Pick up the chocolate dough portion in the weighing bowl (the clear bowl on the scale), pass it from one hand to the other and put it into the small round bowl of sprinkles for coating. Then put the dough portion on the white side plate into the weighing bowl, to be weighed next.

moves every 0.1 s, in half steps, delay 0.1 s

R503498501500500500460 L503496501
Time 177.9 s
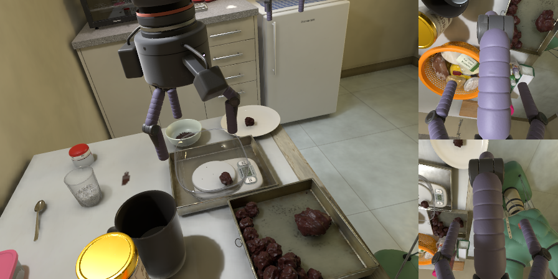C535 R542552465500600500558500581102e627485441 L486556337500600500558500581102e570478314

R501500494500498500460
R495506484501496502460
R484518467501492502500
R474530446500486504500
R460542424500482504460
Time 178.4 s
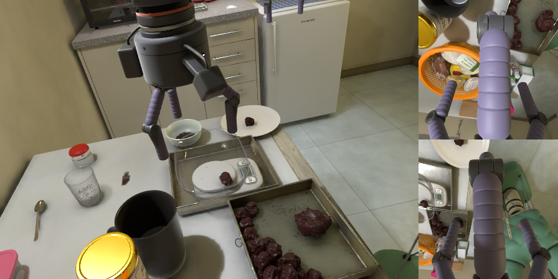C535 R540554462500600500556500583092e625485440 L486556337500600500558500581102e570478314

R451552406501476506460
R445558393501474506477
R442560388501472506500
R440560384500472507500
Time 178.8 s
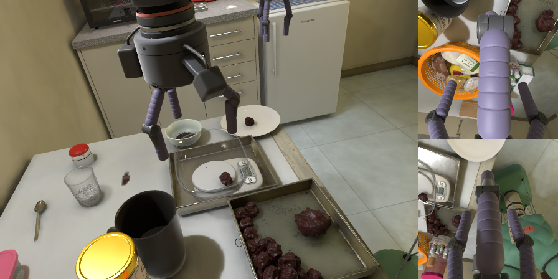C535 R532562448497600501545501589053e619487434 L486556337500600500558500581102e570478314

R439560382501472509500
R439560382501472509500
R442562383503472508500
R440562384501472506500
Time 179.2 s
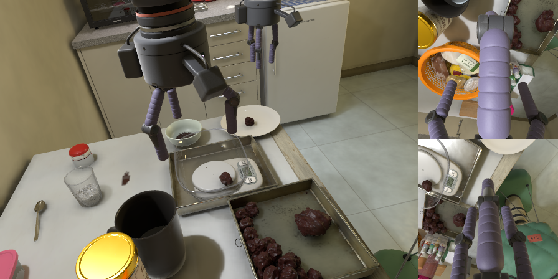C535 R522572429493600501531501595041e611492425 L486556337500600500558500581102e570478314

R440562384501472506500
R440564384500470507500
R441566386501470509500
R442570390501472509500
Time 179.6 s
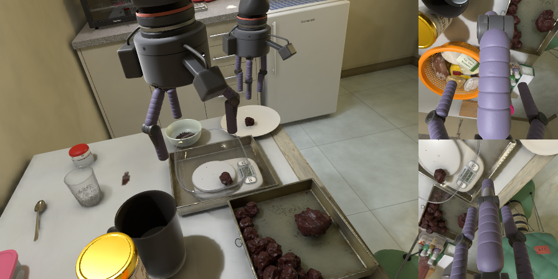C535 R513581413491600501518501598041e604498418 L486556337500600500558500581102e570478314

R443574392501472509500
R446578402500474507500
R450582411501476506500
R459576429501482506500
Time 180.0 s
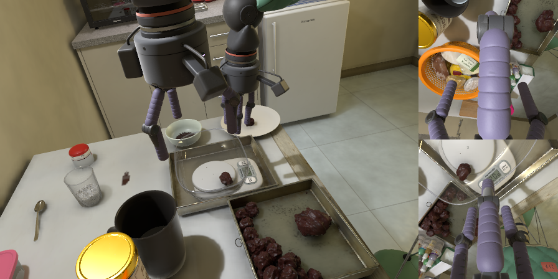C535 R502595394487599499500501600041e594513405 L486556337500600500558500581102e570478314

R468568449500486504500
R480548468
R489530483
R497514492499498503500
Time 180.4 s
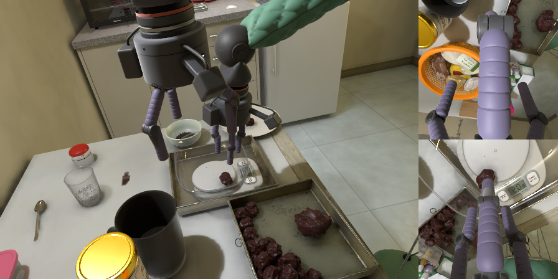C535 R497605386485599499493500600041e590522401 L486556337500600500558500581102e570478314

hold
R502500499
hold
hold
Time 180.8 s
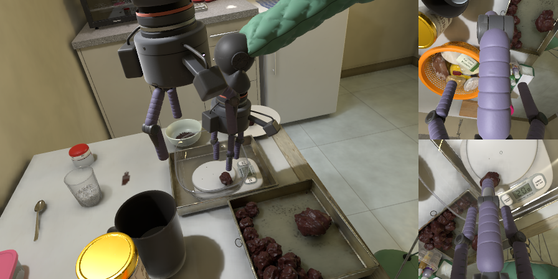C535 R496607385484599499492500600041e590523400 L486556337500600500558500581102e570478314

hold
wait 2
R506496501
R508494502
R508492502
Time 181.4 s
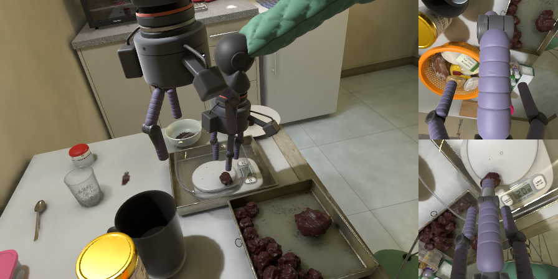C535 R496607385484599499492500600041e590523400 L486556337500600500558500581102e570478314

hold
hold
hold
R502504499
R500514500501500497500
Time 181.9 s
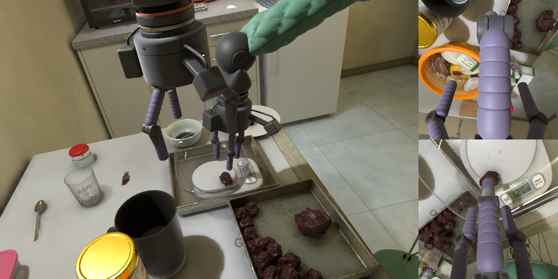C535 R497607385484599499492500600041e590522401 L486556337500600500558500581102e570478314

R496530500
R493544500500500496500
R493556500
R493558500501500497500
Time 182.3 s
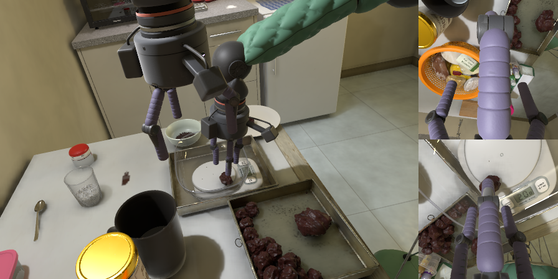C535 R495613385487599499492500600041e588530399 L486556337500600500558500581102e570478314

R496550500
R497540499
R500526500
R503514501
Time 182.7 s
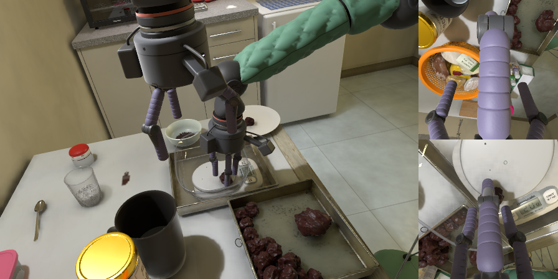C535 R494620385487599499492500600041e586536398 L486556337500600500558500581102e570478314

R501504502
R503500501
hold
R504496500500500500487
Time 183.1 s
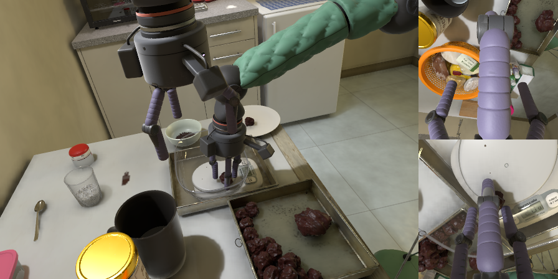C535 R494622385487599499492500600041e586539398 L486556337500600500558500581102e570478314

hold
hold
hold
hold
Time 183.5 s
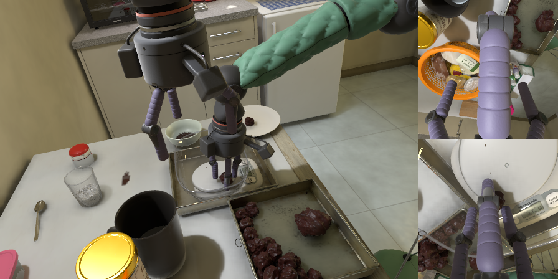C535 R494622385487599499492500600032e586539398 L486556337500600500558500581102e570478314

hold
hold
hold
R506490501 L503498505503502501460
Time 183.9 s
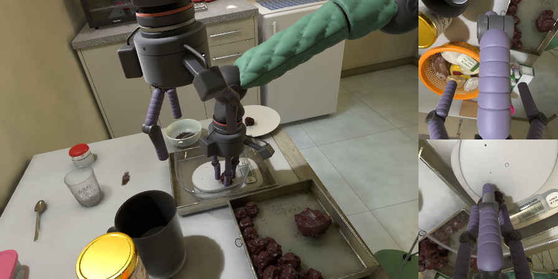C535 R494622385487599499492500600029e586539398 L486556337500600500558500581102e570478314

R507482503498500501500 L502502511507504500460
R508470502496498505500 L499508522514510500460
R508460502491496508500 L497512530522514501500
R507452500484494512500 L496518540529520501460
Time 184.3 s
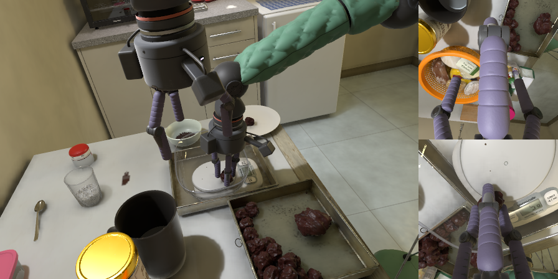C535 R495619385486599497492502600029e587534400 L486558340500600506562495579072e569479314

R506448501478490518500 L495522545533522501477
R506450501470488523500 L496524550538524500500
R506450501465484527500 L495526553538524500500
R506454506461484529500 L497524551539524502500
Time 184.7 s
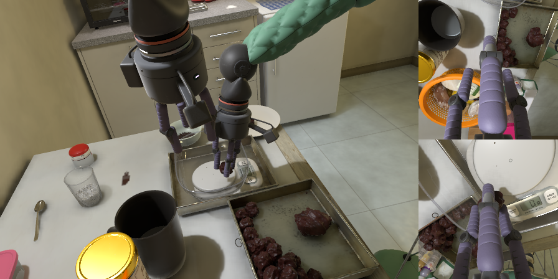C535 R495612385475595482485514598029e591521407 L485562347503597525571481568049e567481313

R504454507461482531500 L498524553539526502500
R503456512461484531500 L500524554540526501500
R503456512461484531500 L500524554539526499500
R502456515461484531500 L503522555539526499500
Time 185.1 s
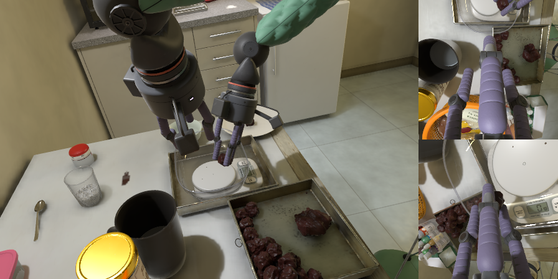C535 R495606386465586463473529592029e595515415 L484566355507591542579469554049e563484313

R503458517461482531500 L505524553539524499500
R503456517460482534500 L507522552540524501500
R503458517460482534500 L509522553539524502500
R502456518460482534500 L511522552539526502500
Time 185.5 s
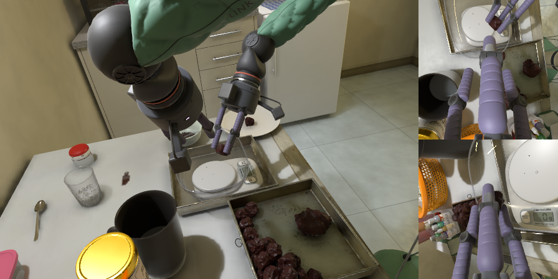C535 R495600388456569442459542581029e599514425 L484570363514580559585459535049e558490313

R503456520459482532500 L512520554538526500500
R502456522459482532500 L514522553539526499500
R504458521459482532500 L515520552539526499500
R504456521460482534500 L518520552539524499500
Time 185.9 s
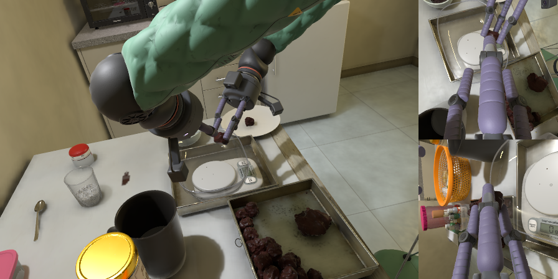C535 R495594391452546425444550566029e600519432 L486574372524566571588454513049e552497314

R506458522462484533500 L520520551538524500500
R508460521464484529500 L522518550536522501500
R508464516466486525500 L521518546533520501500
R506472513473488521500 L519512538526516500500
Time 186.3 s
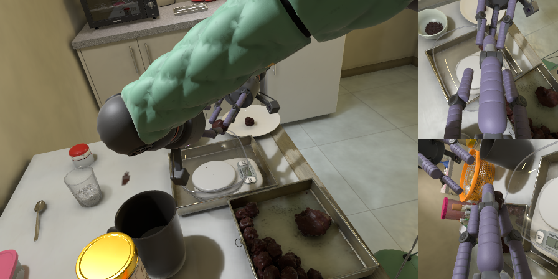C535 R496587395454519413429551548029e599530438 L489578381535549580588454490049e545508317

R505478509481492514500 L517510527518512498500
R504486507489496509500
hold
R504494500
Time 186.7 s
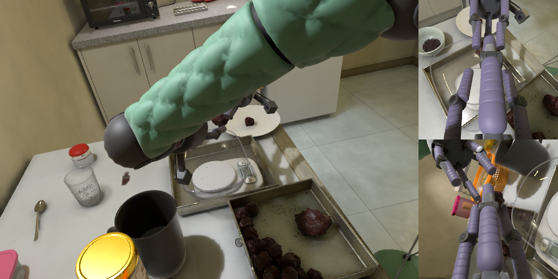C535 R496585396457509410424550542029e598535439 L490580384539543581587455482049e543512319

L504498502
hold
hold
L503496501501500502500
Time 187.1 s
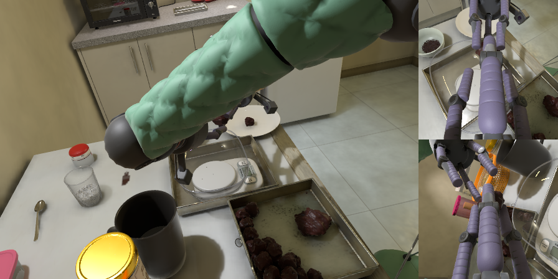C535 R496585396457509410424550542029e598535439 L490580384539542582587454482049e542512319

hold
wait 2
R502496499
hold
hold
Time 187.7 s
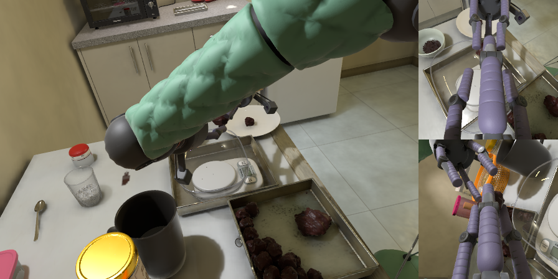C535 R496585395457509410424550542029e598535438 L490580384539542582587455481049e542512319

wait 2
L506500506
L510504513
L515508524
L518512533
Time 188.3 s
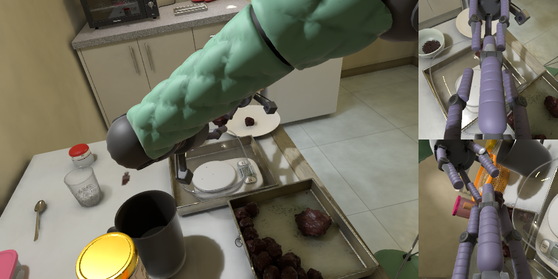C535 R496585395457509410424550542029e598535438 L491581386539542582587455481049e542512319

L521516538
L521516538
L518514533
L515510524499500498500
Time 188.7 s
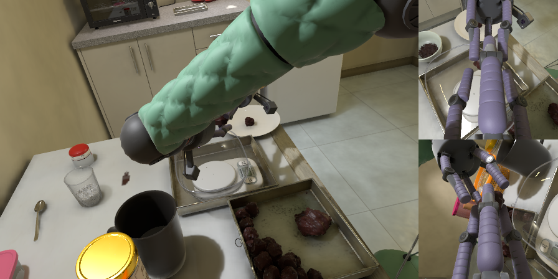C535 R496585395457509410424550542029e598535438 L494584391539542582587455481049e543512322

hold
hold
hold
L504496502500500500480
hold
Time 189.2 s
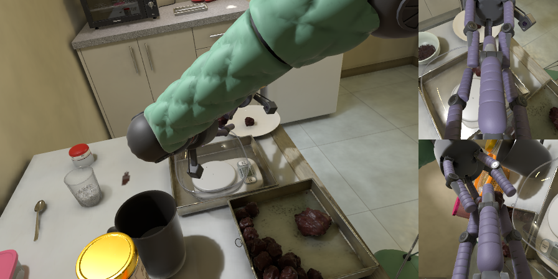C535 R496585395457509410424550542029e598535438 L495585393540542581587454481049e542512323

hold
hold
hold
hold
hold
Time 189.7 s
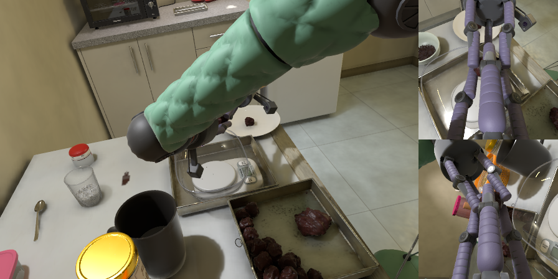C535 R496585395457508410424550542029e598535438 L495585393540542581587454481030e542512323

R504498500
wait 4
L506492501
L507490500
hold
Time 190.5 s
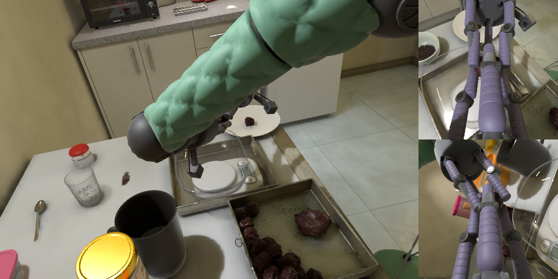C535 R496585395457508410424550542029e598535438 L495585393540542581587454481030e543512323

hold
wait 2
R502498499500500500520 L500496500501500502500
R501500502 L497498499
R504498507 L496496498499500503500
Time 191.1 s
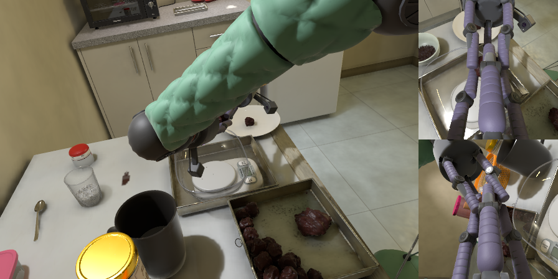C535 R496585395457508410424550541029e598535438 L495585393540542582587454481030e543511323

R509498515 L495494496499500503500
R518494533e505494523 L488490500496500509500
R527490551e511490533 L481490507492502514500
R538488573 L471492522489506523500
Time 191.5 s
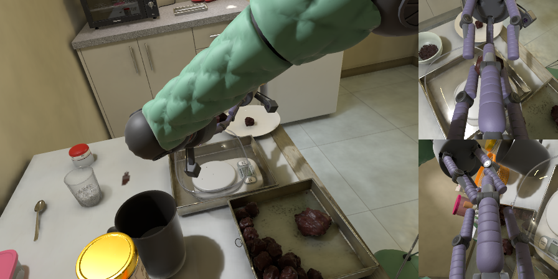C535 R498585399456508410424550542049e599534441 L493584393538545581589458482030e543511323

R547488591500500500531 L465496538484508531500
R554486606 L464504555479510539500
R559484614 L466512566478510544500
R565484617 L467516572477512547500
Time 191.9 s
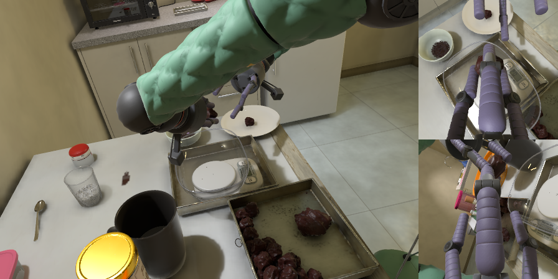C535 R505584415456508411424550542080e604531450 L487585400533559574594473480030e543511329

R570482617 L468520574477512547500
R580482610 L471522574477512547500
R589480605 L472524576476510548500
R598478597 L475526577476510548500
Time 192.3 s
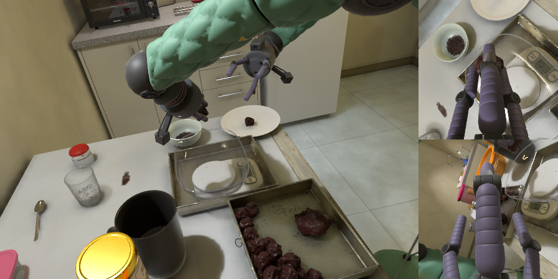C535 R515582431456508411424550542080e610529457 L482588411522573565597492476030e543510336

R604476593 L474528575476510548500
R609478588 L475530574477510547500
R608480584 L475532574477512547500
R609482578 L474534572477512547500
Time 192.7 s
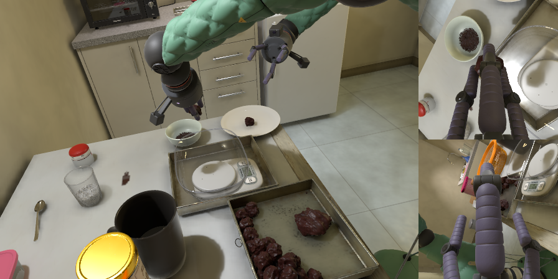C535 R533578447456508411424550542080e623522467 L477594424503585552594515469030e545511348

R608482576 L474536572476512548500
R606484573 L475540570476512548500
R603484568 L475542567477512547500
R591486559 L475546562477510547500
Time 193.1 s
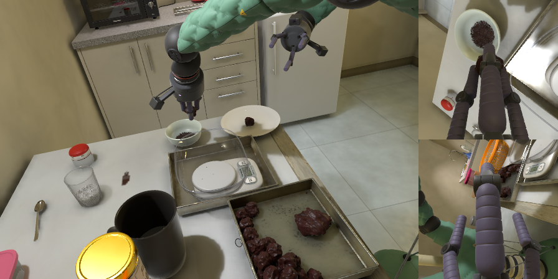C535 R549576459456508411424550542080e634518473 L473601435484590541585534460030e547515359

R574488548 L475550558479510546500
R553492533 L475550551480510540500
R533494519 L477548542484508536500
R517496508 L483540529488506526500
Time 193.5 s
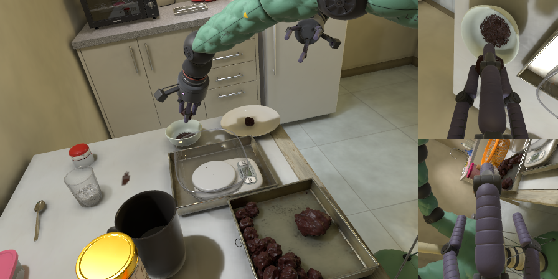C535 R559575466456508411424550542080e641517476 L468609444466588533573547451030e549522368

R508496502 L489530516492504517500
L493514507
L498506501
L499500498499500503500
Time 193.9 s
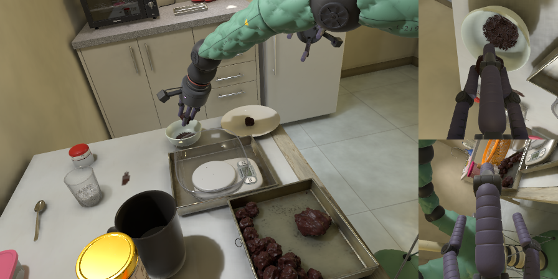C535 R560575467456508410424550542080e641517476 L467613447460587530569550447030e549526372

hold
hold
hold
hold
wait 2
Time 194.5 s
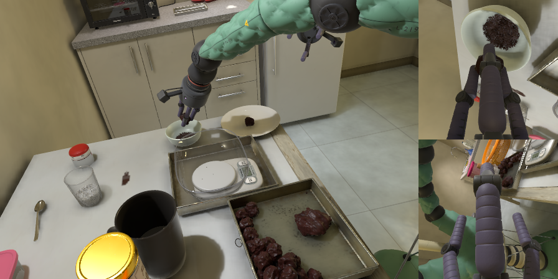C535 R560575467456508410424550542080e641517476 L467613447459586530569550447030e549526372

R500496496 L501498494
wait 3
L501496497
hold
hold
L500504500
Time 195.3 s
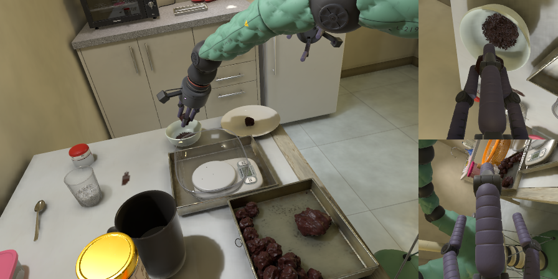C535 R560575466456508410424550542080e641516476 L467613447459586530569550447030e549526371

L497514502
L493532507
L489548509
L485558514
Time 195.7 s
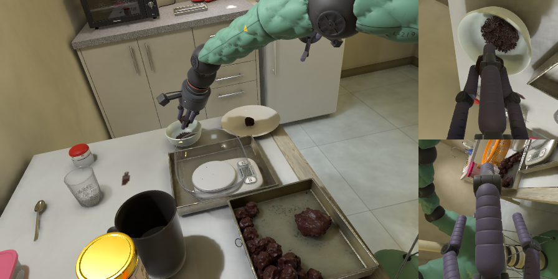C535 R560575466456508410424550542080e641516476 L465618448460587530569550447030e548530373

L485562514
L487554513
L488542507
L491526505
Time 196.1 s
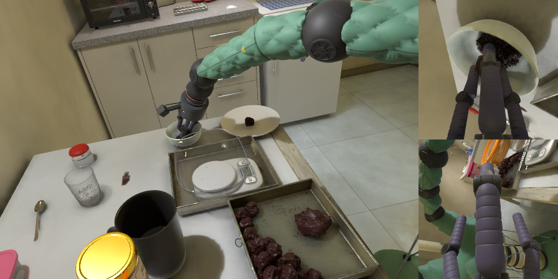C535 R560575467456508410424550542080e641516476 L463626450460587530569550447030e548539376

L494514501500500500509
L498506501
hold
hold
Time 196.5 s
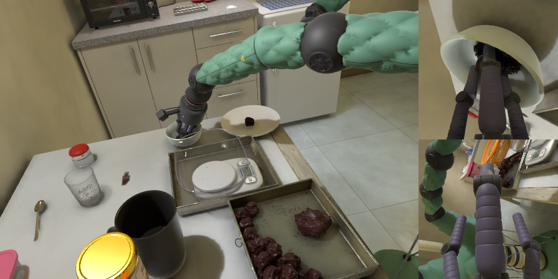C535 R560575466456508410424550542080e641516476 L462630451460587530569550447030e547545378

hold
L502496496
hold
hold
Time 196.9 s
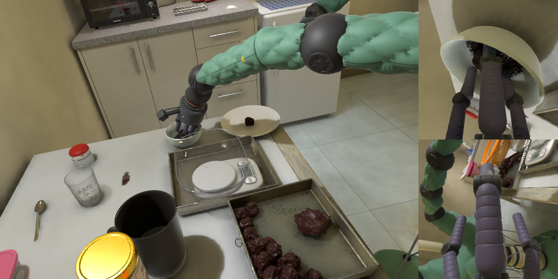C535 R560575466456508410424550542080e641516476 L462630451460587530569550447039e547545378

L506490494
L509480492502500499500
L515462491
L526446489501500497508
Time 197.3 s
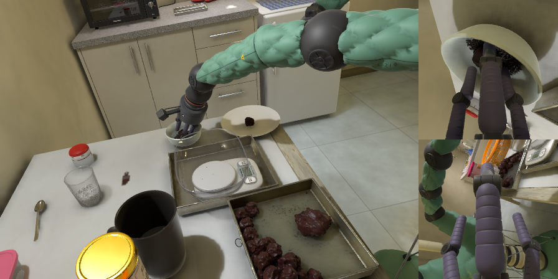C535 R560575466456508410424550542080e641516476 L463628450460587530569550447039e547542377

L541428491497500495500
L560414494492500491500
L584414500488500484500
L604420509484500477500
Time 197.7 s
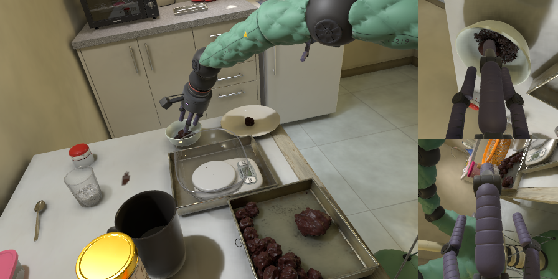C535 R560575466457508410424550541080e641516476 L470616449463589528571546446047e550528374

L624440518479500470500
L634456527476500468500
L640476533475500466500
L642494537475500466500
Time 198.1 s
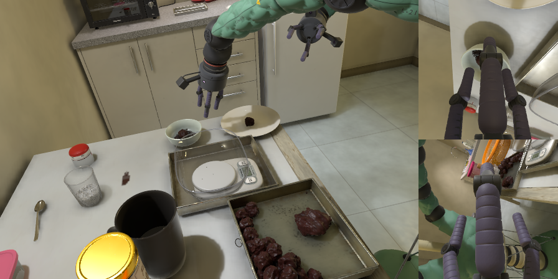C535 R560575466457508410424550541080e641517476 L490608453478596517577528442047e556519379

L638514537477500467500
L628526536478500469500
L607536528481500474500
L582538522486500481500
